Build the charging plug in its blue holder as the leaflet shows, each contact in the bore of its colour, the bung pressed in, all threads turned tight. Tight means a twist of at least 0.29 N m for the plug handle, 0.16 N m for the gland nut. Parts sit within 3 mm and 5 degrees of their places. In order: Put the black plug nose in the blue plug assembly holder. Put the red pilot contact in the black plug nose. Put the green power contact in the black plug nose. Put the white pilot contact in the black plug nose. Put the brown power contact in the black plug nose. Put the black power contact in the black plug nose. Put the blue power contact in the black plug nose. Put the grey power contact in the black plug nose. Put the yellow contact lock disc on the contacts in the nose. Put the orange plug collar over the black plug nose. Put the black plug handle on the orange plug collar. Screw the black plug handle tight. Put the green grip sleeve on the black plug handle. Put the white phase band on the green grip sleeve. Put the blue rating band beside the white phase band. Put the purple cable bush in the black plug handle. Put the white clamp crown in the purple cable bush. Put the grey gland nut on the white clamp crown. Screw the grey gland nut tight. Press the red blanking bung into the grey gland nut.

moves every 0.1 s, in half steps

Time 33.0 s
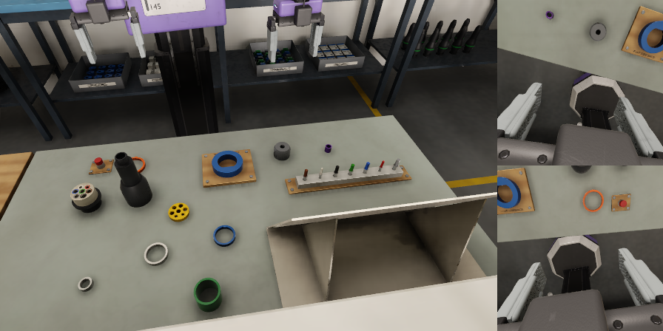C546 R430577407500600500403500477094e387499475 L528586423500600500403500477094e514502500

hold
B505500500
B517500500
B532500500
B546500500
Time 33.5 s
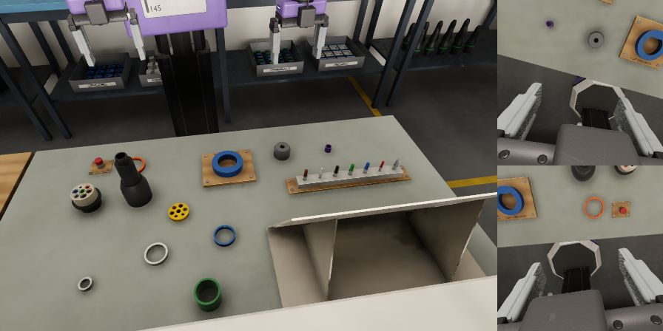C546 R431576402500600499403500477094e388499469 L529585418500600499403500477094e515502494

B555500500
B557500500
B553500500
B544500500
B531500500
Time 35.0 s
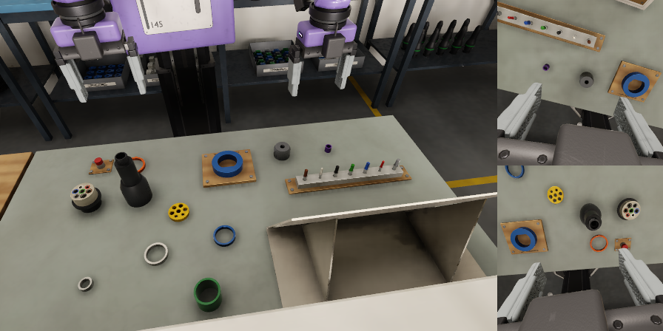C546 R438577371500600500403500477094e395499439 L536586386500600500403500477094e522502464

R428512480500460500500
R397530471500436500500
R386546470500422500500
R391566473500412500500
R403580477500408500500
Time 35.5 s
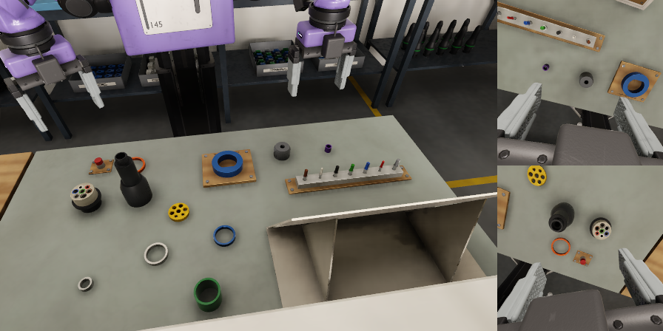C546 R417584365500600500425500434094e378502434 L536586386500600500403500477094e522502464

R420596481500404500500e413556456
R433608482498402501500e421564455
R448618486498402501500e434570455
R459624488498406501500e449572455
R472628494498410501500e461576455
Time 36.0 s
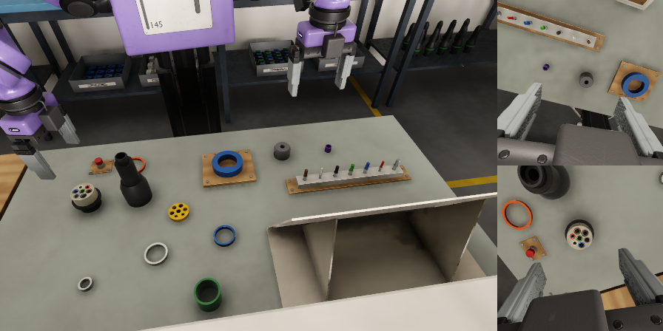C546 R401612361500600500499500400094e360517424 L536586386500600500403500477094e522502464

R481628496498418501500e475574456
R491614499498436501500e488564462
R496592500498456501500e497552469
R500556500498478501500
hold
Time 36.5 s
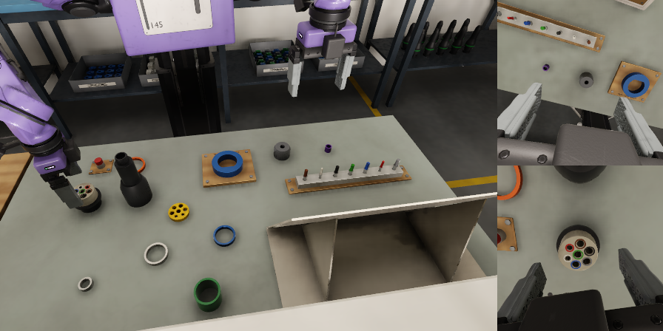C546 R399634360500600500539500408094e357531416 L536586386500600500403500477094e522502464

hold
R500498500500500500500
R500500500
hold
R502502499500500500486
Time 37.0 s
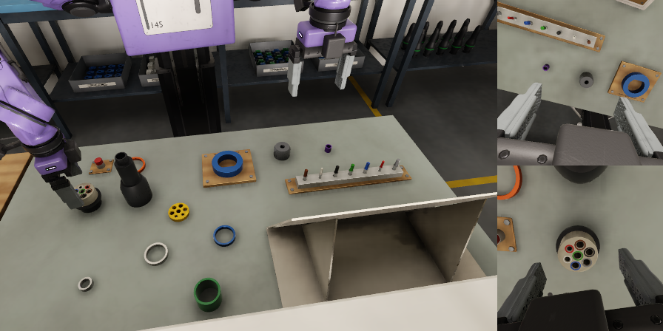C546 R399634360500600500539500408094e357531415 L536586386500600500403500477094e522502464

R506516504
R512532508499500498500
R509542507
R503540503
R500526500
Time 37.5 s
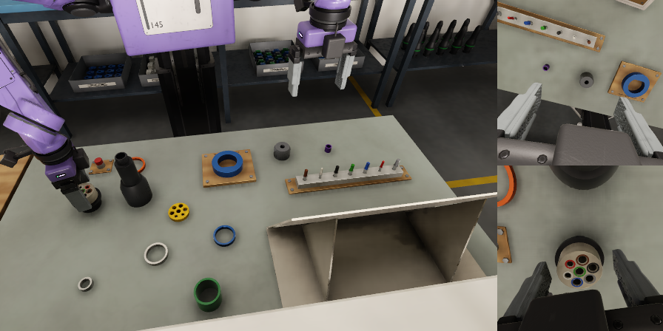C546 R401641361500600500539500408080e359534413 L536586386500600500403500477094e522502464

hold
R500500500500500500500
hold
hold
R500500500500500500460
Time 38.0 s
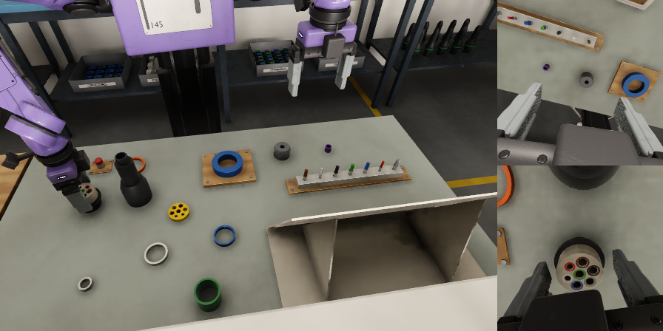C546 R401641361500600500539500408080e360534413 L536586386500600500403500477094e522502464

R500500500500500500460
R501500502500500500460
R501500502500500500460
R501500502500500500490
R500500500500500500490e478522500
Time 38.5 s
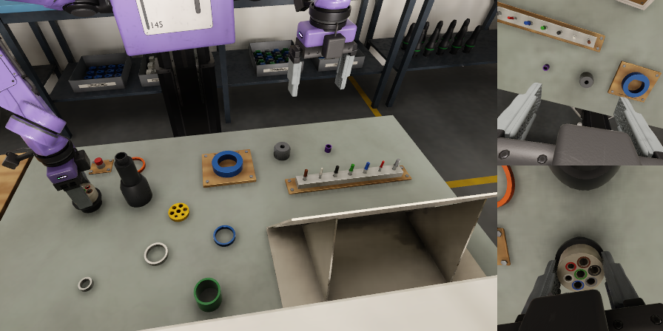C546 R401641362500600500539500408053e360534413 L536586386500600500403500477094e522502464

R500500500500500500490e460540502
Re450554504
Re455556504
Re459558505
Re462558508
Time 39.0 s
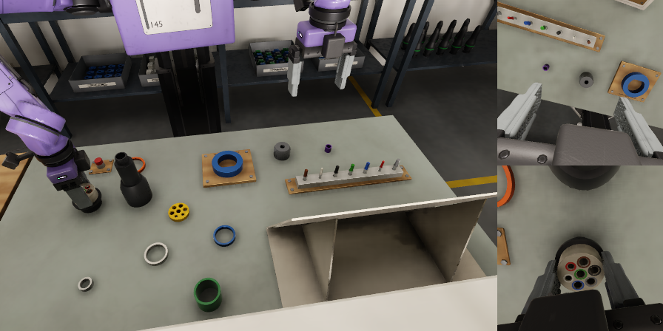C546 R401641361500600500539500408053e350545414 L536586386500600500403500477094e522502464

Re467560508
R501490502500504500500e473550508
R504456505500518500500e477516513
R511422513500536500500
R527398532500558500500
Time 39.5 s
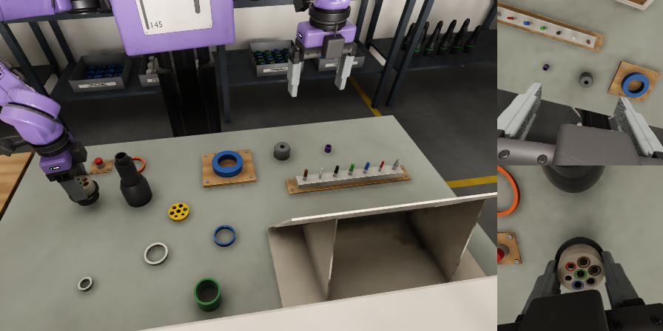C546 R402633363500600499525499403053e344552416 L536586386500600500403500477094e522502464

R544396554502576499500
R562406568503590501500
R574422577503596501500e524434506
R585438577503602501500e540432500
R593450576502604499500e554430497
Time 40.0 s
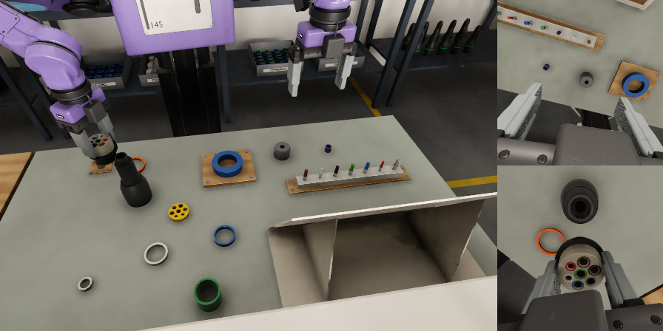C546 R415615376500600499462499408053e346537419 L536586386500600500403500477094e522502464

R602458571502606499500e573424494
R606466565502608499500e590424494
R613476556502610499500e605426494
R618484547502610499500e620432500
R623492537499608498500e632442503
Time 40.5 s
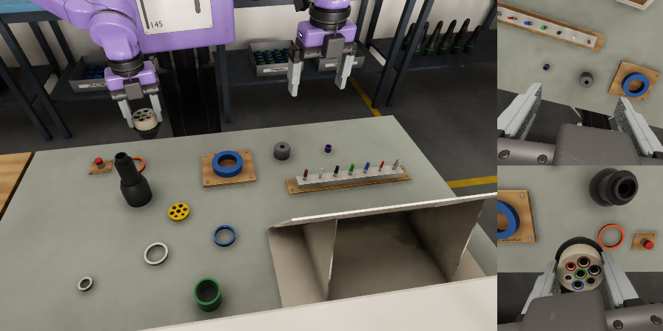C546 R443608391499600500403499477053e368521417 L536586386500600500403500477094e522502464

R625500525499608498500e638456510
R627510514499606498500e642472513
R628520505499604498500e644492514
R627532497499602498500e644512514
R622546488499598498500e638530514
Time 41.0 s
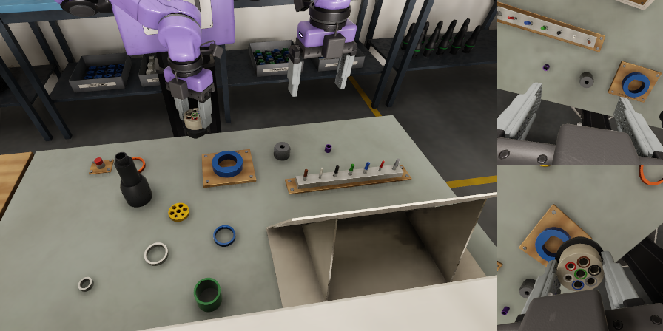C546 R471612393499600501417499556053e400516420 L536586386500600500403500477094e522502464

R607568483499592498500e626548510
R585584483497578499500e603564500
R551592489497554499500e568560493
R521580494497528497500
R505548496
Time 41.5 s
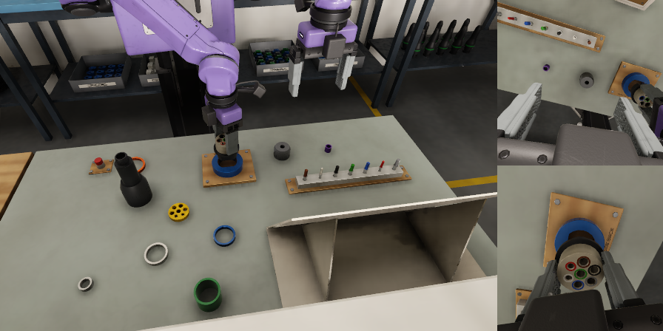C546 R486630391500600501450499587053e421528419 L536586386500600500403500477094e522502464

R499520498497504499500
hold
hold
R500498500500500500500
R499500498
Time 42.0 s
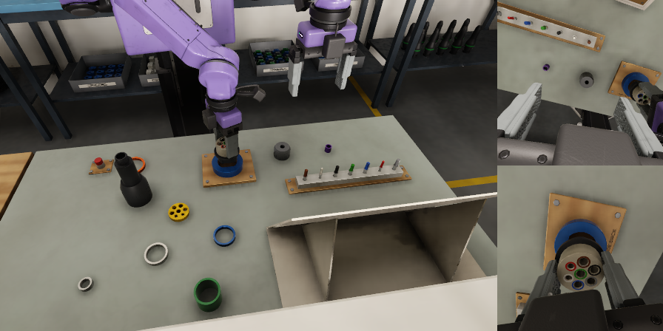C546 R486631391500600500451500587053e422529419 L536586386500600500403500477094e522502464

R498504501
R498510501
R499512503
R498514501
R500514500
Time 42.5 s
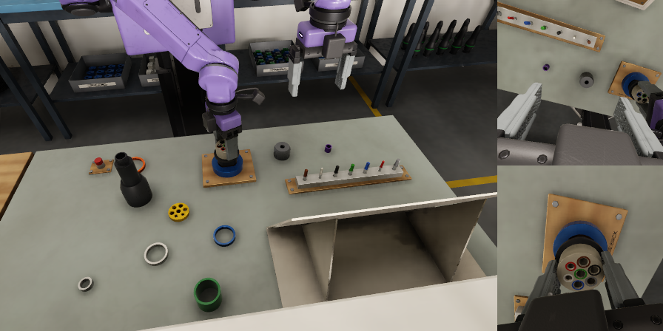C546 R485633391500600500451500587053e423530419 L536586386500600500403500477094e522502464

R500514500
R500512500
R500512500
R500512500
R500512500
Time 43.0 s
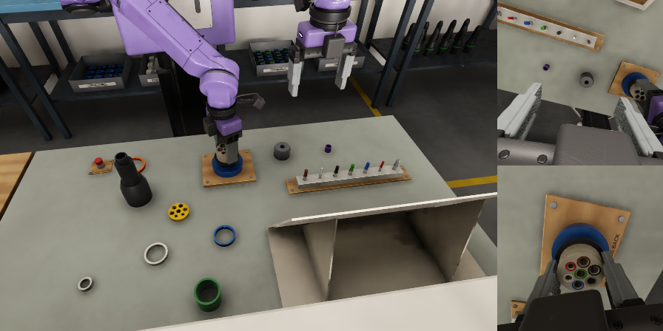C546 R486637391500600500451500587053e424532419 L536586386500600500403500477094e522502464

R500512500
R500512500
R500512500
R500508500
hold
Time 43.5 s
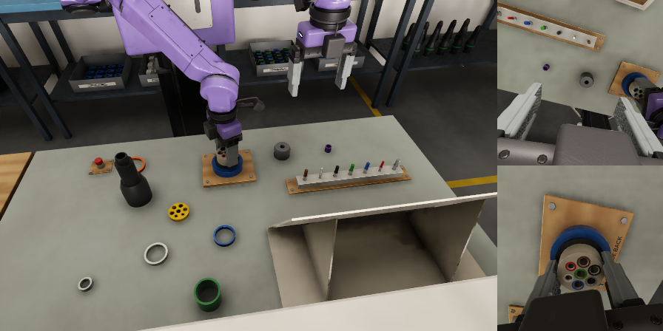C546 R486639391500600500451500587053e425533418 L536586386500600500403500477094e522502464

hold
R500502500500498500521 L536502495500500500460
L575504489500500500460
L609512484500500500460
R500496500 L621522482500500500465
R496470501500498500500 L623536481
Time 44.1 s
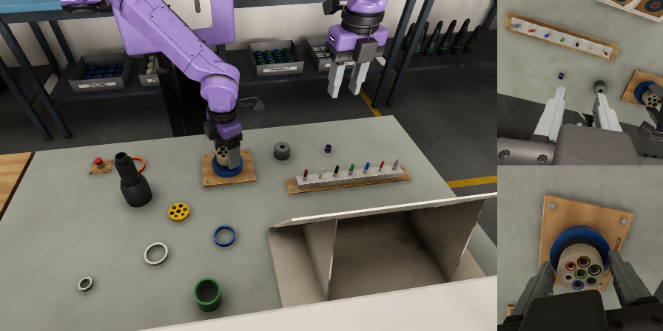C546 R485639391500600500450500587074e425533418 L553588384500600500403500477023e530507460

R484440502499492498500e467460502 L617546481
R453436507499480498500 L607562483
R421454513500468500500 L598576487
R399478515501460502500 L583594488
R392494515503458501500e412464488 L569606489
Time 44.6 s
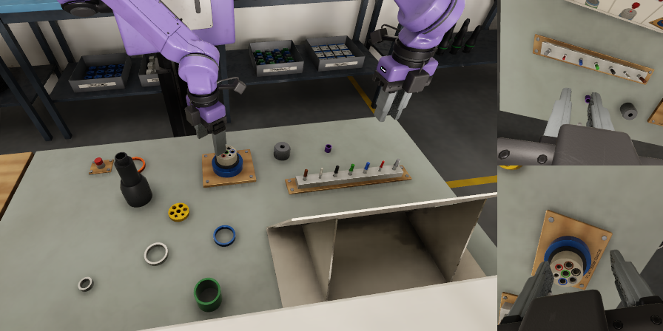C546 R474628392500600499436501577074e412522419 L577602380499600501403500477024e543523452

R392504515503456501500e410476487 L550618490
R392508515501456502500e410482489 L534622494
R391508516501454502500 L516612496
R391510518501456502500 L506594500
R398508517501462502500 L500558500
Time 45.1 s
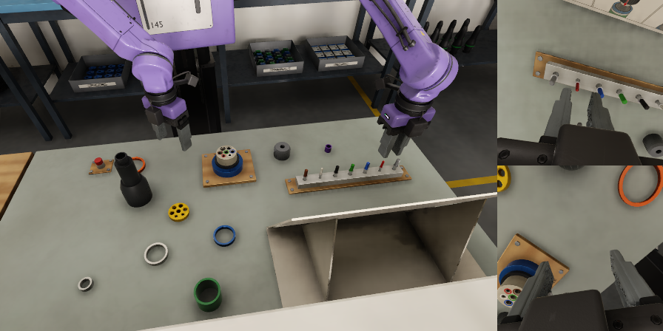C546 R449630396500600500414501550074e391517417 L585628379500600501403500477024e548539446

R410506517501470502500e423494506
R442502509500482500500e446500503 L499504498
hold
hold
R500502500501500502500
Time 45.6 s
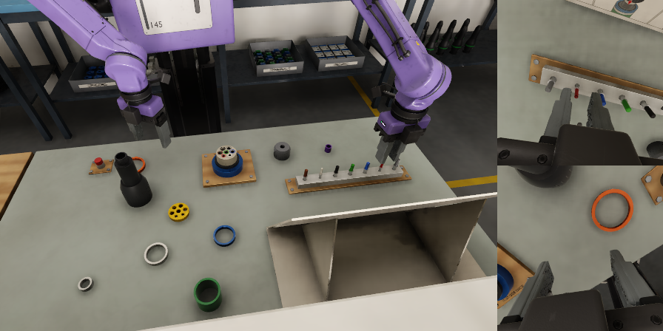C546 R437630398501600500407501538074e381516418 L585631379500600500403500477024e548541445

hold
hold
hold
L497498499
R499500498 L497498499
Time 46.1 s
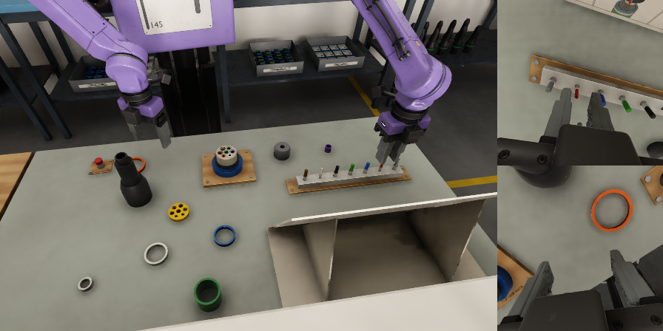C546 R437631398500600500407500538074e381516418 L585631379500600500403500477024e548541445

hold
hold
hold
L502512510
L505526518
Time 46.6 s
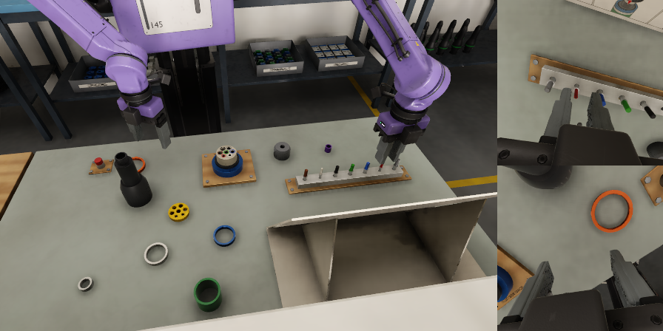C546 R437631398500600500407500538074e381516418 L585632379500600500403500477024e548541445

L504534516
L503532507
L501520502
hold
hold
hold
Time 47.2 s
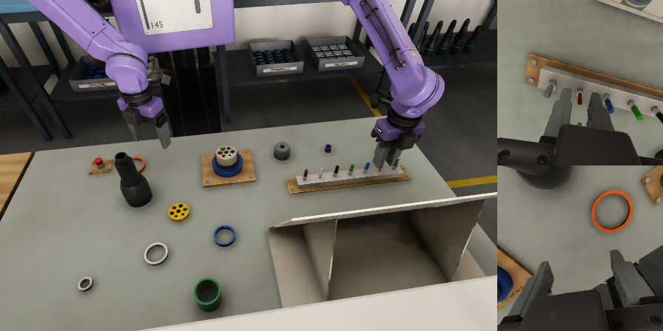C546 R437631398500600500407500538074e381516418 L585637381500600500403500477024e548543445

L500500500
L500500500500500500476
hold
hold
hold
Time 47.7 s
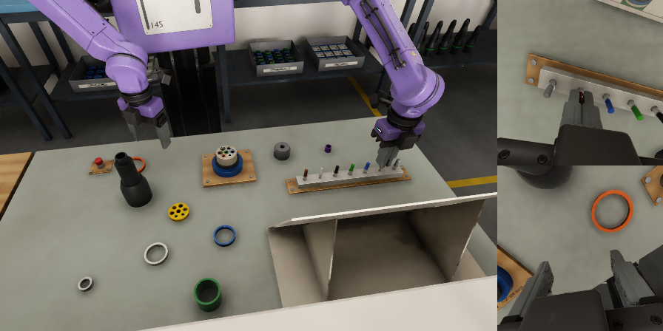C546 R437631398500600500407500538074e381516418 L585637381500600500403500477005e548543445

R497498497 L500494500
R481498473 L500464500
R464500445 L494428500
R454500430 L473402502
R456500435 L444400504
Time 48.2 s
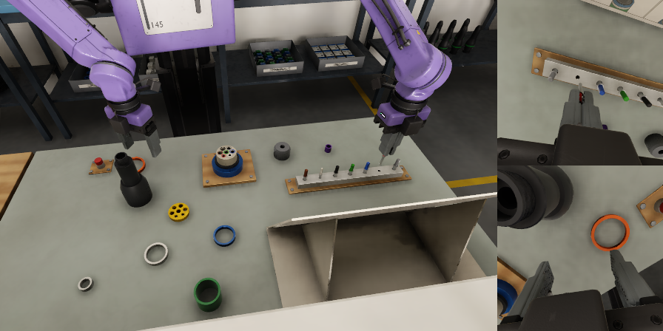C546 R431630388500600500407500538074e376518417 L583625381500600499403500477004e547535447

R471500458 L415414507
L396432507
R499500496 L383450508
L379462507
L375472509
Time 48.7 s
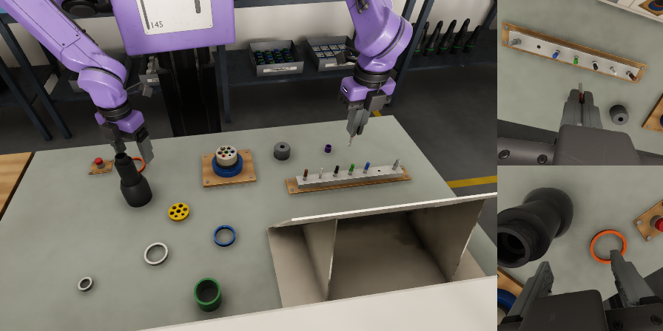C546 R429631384500600500407500538074e374520416 L558611382501600499403501477004e535517452

L372476508
L371482508
L371486508501500502500
L371492510
L371496508
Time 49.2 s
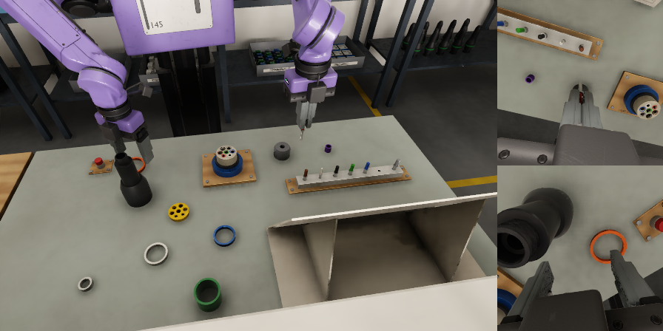C546 R429631384500600500407500538074e374520416 L529608384500600500403500477004e520509455

L371500508
L371504508
L372510508
L374516507
L377528508e453510490
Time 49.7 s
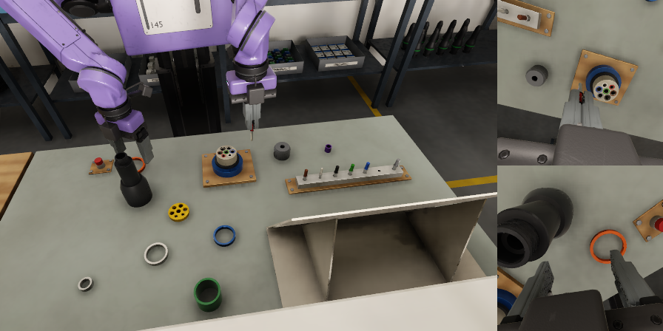C546 R428631384500600500407500538074e374520416 L502609386500600500403500477004e505507455

L385538507e468516482
Re493504498 L413554507e487524473
L444560504e495528470
L475546501
hold
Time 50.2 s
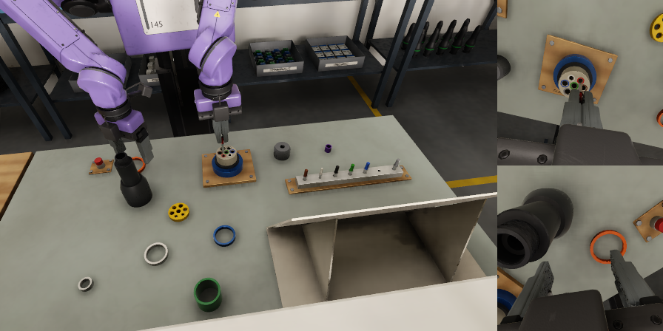C546 R428631384500600500407500538074e373521416 L484621387500600500403500477004e500512450

hold
hold
hold
L500500500
R502500499
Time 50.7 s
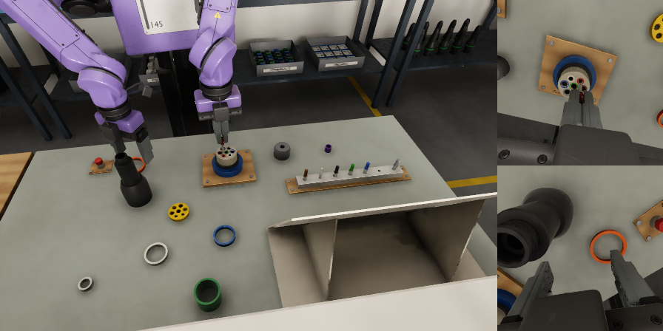C546 R428631384500600500407500538074e373521416 L484621387500600500403500477004e500512450

L502502499
hold
hold
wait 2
L500502500
L500506500
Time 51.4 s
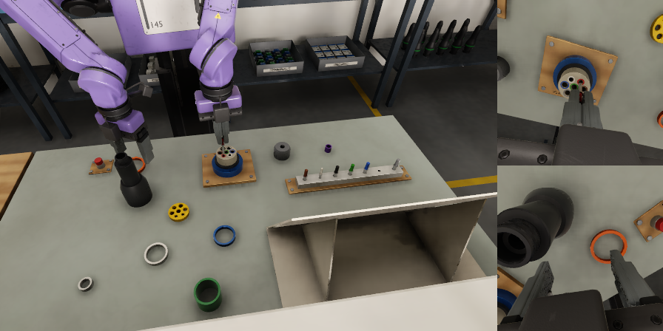C546 R429631384500600500407500538074e373521416 L484621387500600500403500477004e500512449

L500510500
L500512500
L500512500
L500512500
L500512500
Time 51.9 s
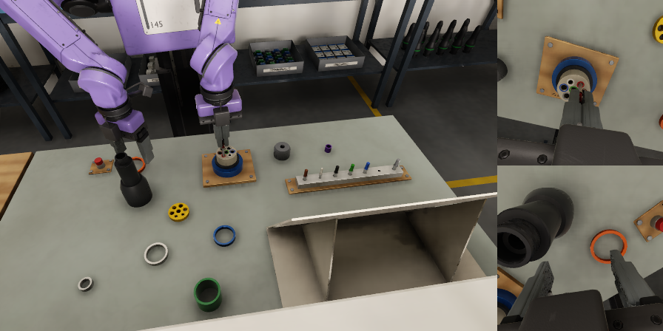C546 R429631384500600500407500538074e373521416 L484624387500600500403500477004e500513448

L500514500
L500514500
L500514500e508508493
L500514500
L500512500
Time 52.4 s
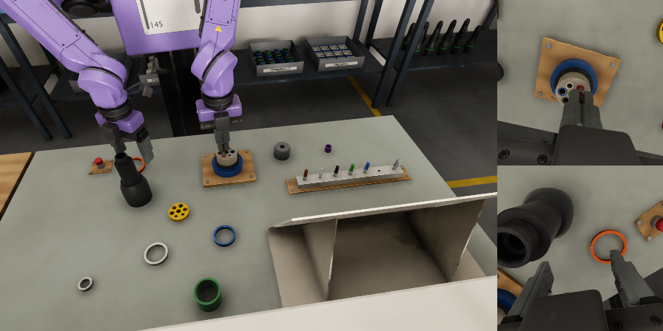C546 R429631384500600500407500538074e373521416 L484627387500600500403500477004e501515447

L500512500
L501512502e506508493
L499514503e508508493
L500512500
L500508500
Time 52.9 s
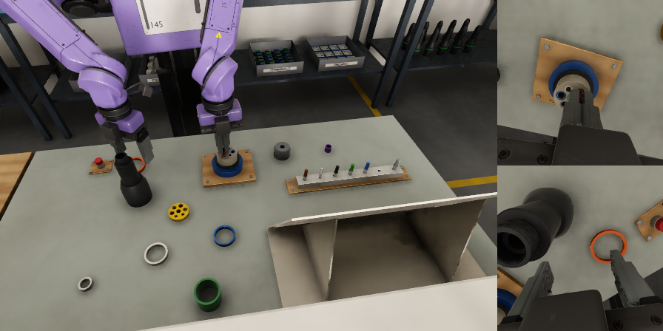C546 R429630384500600500407500538074e373521416 L484630387500600500403500477004e502517445

hold
hold
hold
L500500500500500500520
hold
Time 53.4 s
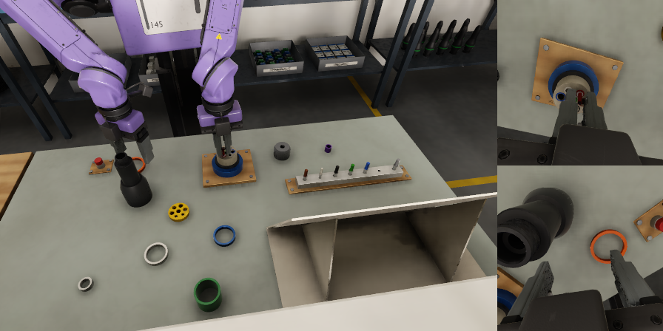C546 R429631384500600500407500538074e373521416 L484630387500600500403500477024e502517445

hold
hold
hold
L503478501
L504444500
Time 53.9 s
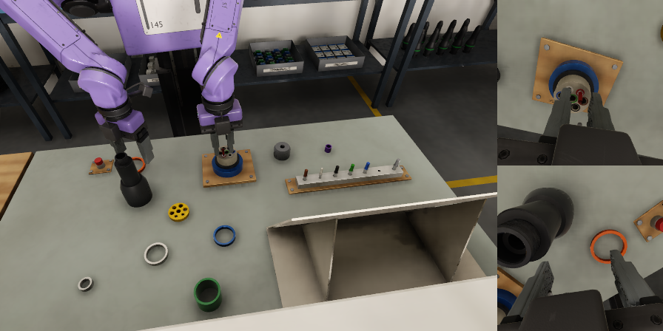C546 R429631384500600500407500538074e373521416 L484628387500600500403500477024e502517445

L529422498
L562424496
L598442493
L618460489
L624476489
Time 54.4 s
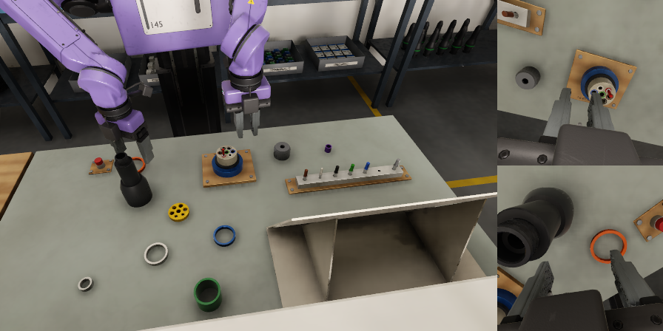C546 R429631384500600500407500538074e373521416 L502614385500600500403499477024e512510452

L626486489
L627494490
L629500490
L629506492
L629512490e568530500
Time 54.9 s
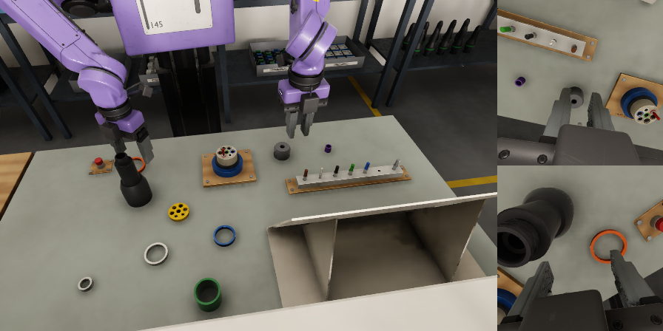C546 R429631384500600500407500538074e373521416 L532614383499600500403499477024e527512453

L629520490
L626526489
L621538491
L613552489
L592566493
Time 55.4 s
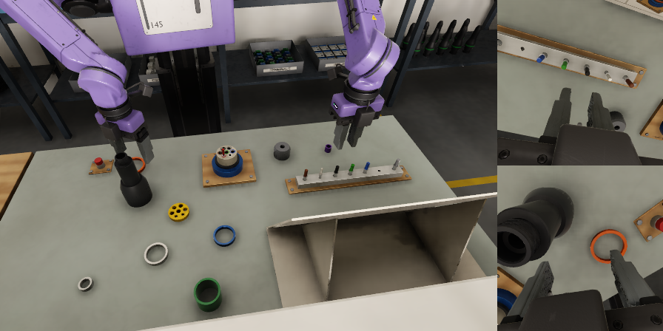C546 R429630384500600500407500538074e373521416 L559622380499600500403499477024e541523451

L560574494
L526560496
L507532497
hold
hold
